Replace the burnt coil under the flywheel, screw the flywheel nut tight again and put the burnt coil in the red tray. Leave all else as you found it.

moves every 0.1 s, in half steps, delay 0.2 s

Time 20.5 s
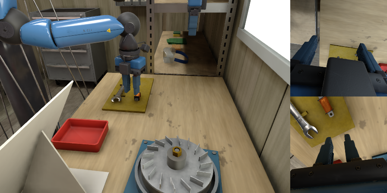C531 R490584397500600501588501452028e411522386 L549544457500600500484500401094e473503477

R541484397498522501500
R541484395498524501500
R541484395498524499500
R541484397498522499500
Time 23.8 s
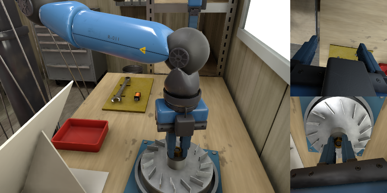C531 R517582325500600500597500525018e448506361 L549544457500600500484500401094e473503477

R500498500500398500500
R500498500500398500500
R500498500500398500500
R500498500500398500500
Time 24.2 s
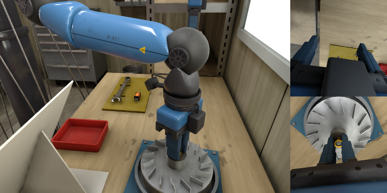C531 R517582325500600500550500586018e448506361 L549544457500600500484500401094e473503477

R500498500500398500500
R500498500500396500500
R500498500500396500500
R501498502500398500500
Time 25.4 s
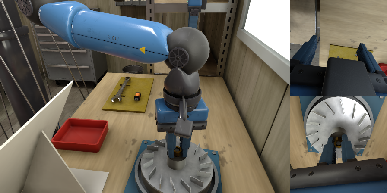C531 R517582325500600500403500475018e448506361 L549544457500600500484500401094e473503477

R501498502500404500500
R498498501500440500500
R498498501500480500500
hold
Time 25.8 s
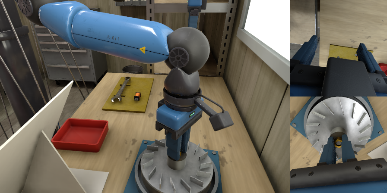C531 R517582325500600500438500422018e448506361 L549544457500600500484500401094e473503477

hold
hold
hold
R499496502
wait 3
R497496503500500500510
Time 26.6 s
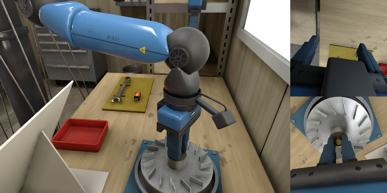C531 R517582325500600500439500421018e447506361 L549544457500600500484500401094e473503477

R496496501500500500509
hold
hold
L498498501
R500500500
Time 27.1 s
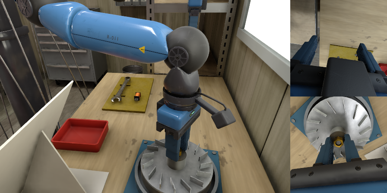C531 R517581325500600500439500421028e447506361 L549544457500600500484500401094e473503477

R502500499500524500500
R502500499500566500500
R500500500500596500500
R498500501500604500500
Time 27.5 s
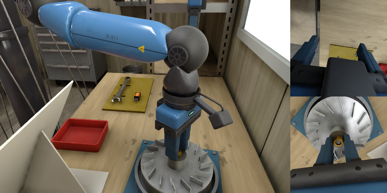C531 R517581325500600500422500437027e447506361 L549544457500600500484500401094e473503477

R498498501500606500500
R498498501500606500500
R500500500500604500500
R500500500500604500500
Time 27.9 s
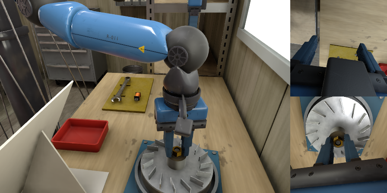C531 R517581325500600500401500513027e447506361 L549544457500600500484500401094e473503477

R500498500500606500500
R500500500500606500500
R500500500500606500500
R500498500500606500500
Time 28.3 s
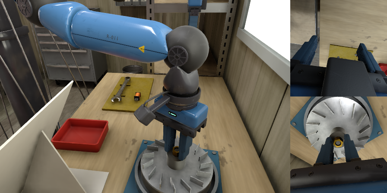C531 R517581325500600500440500580027e447506361 L549544457500600500484500401094e473503477

R498498501500606500500
R500500500500604500500
R500500500500604500500
R500498500500606500500
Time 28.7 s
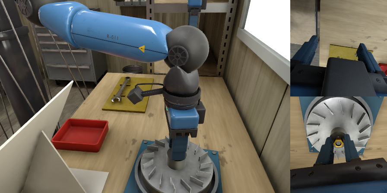C531 R517581325500600500517500599027e447506361 L549544457500600500484500401094e473503477

R498500501500606500500
R498500501500606500500
R500500500500604500500
R500498500499604498500
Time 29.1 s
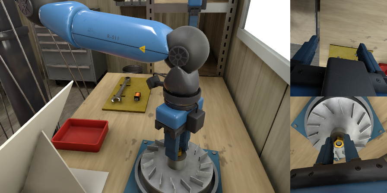C531 R517581325499600500588501548027e447506361 L549544457500600500484500401094e473503477

R500498500499606498500
R498500501500606500500
R500500500500606500500
R500500500500606500500
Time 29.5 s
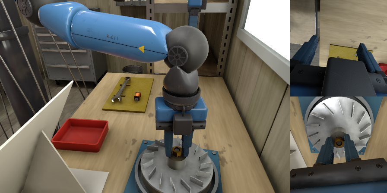C531 R517581325500600500595500470027e447506361 L549544457500600500484500401094e473503477

R500498500500604500500
R500498500500604500500
R500498500499582498500
R500500500499540498500
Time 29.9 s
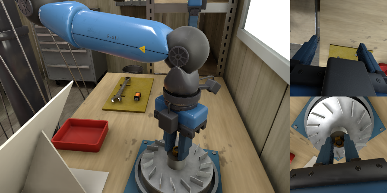C531 R517581325500600500553500415027e447506361 L549544457500600500484500401094e473503477

hold
hold
R500498500500500500473
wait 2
R499500502
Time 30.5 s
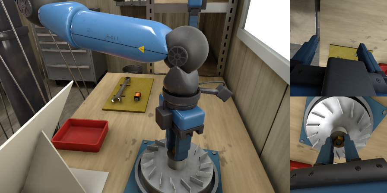C531 R517581325500600500537500407027e447506361 L549544457500600500484500401094e473503477

hold
R499500502
R499500502500474500500
R499500502500432500500
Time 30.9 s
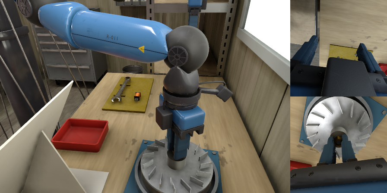C531 R517581325500600500540500408018e447506361 L549544457500600500484500401094e473503477

R499500502500404500500
R499500502500396500500
R499500502500394500500
R499500502500392500500
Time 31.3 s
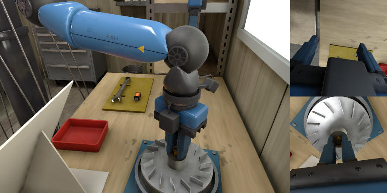C531 R517581325500600500585500447018e447506361 L549544457500600500484500401094e473503477

R499500502500392500500
R499500502500392500500
R497500503500394500500
R497500503500394500500
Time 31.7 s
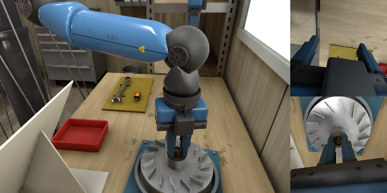C531 R517581325500600500597500525018e447506361 L549544457500600500484500401094e473503477

R497500503500394500500
R497500503500392500500
R497500503500392500500
R497500503500394500500
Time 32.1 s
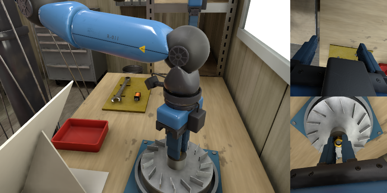C531 R517581325500600500549500587018e447506361 L549544457500600500484500401094e473503477

R497500503500394500500
R497500503500392500500
R496500501500392500500
R496500501500394500500
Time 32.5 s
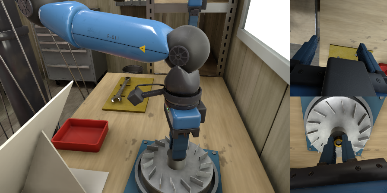C531 R517581325500600500471500596018e447506361 L549544457500600500484500401094e473503477

R496500501500394500500
R496500501500392500500
R498500501500392500500
R498500501500394500500
